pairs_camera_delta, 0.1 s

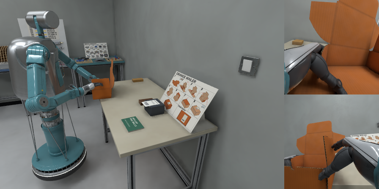R -385 -56 1329, 28 7 96, 84 -51 -21, 96, tips 15 -11 123, 21 103 125, 4 103 125. L -339 -70 1563, 45 74 -50, -89 41 -20, 96, tips 15 37 105, 22 -89 126, 3 -73 127. Base. Camera 1366, 1 -92 -40

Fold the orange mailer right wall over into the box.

R: position x=+0 y=+0 z=+1 rotation rx=-0.5 ry=-0.2 rz=-0.1 grip=-14 thumb thumb_x=+1 thumb_y=+5 thumb_z=+2 index index_x=+0 index_y=-3 index_z=+1 middle middle_x=+0 middle_y=+0 middle_z=+0 | L: position x=-3 y=+7 z=+3 rotation rx=+1.0 ry=+0.8 rz=-0.7 grip=-8 thumb thumb_x=-13 thumb_y=-2 thumb_z=+0 index index_x=+0 index_y=+2 index_z=+0 middle middle_x=+1 middle_y=+9 middle_z=-2 | base forward=+0 left=+0 turn_left=+0.0
